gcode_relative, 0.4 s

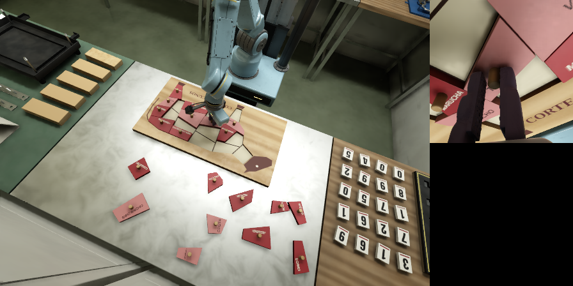R 500 -8 39, 0 1 -100, -58 -81 -1, 16. Base. Camera 960 121 697, -48 -10 -87, -38 92 10

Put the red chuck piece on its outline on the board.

G91 G1 X0.0 Y-1.0 Z11.9 A0.0 B0.0 C0.0 S20.3
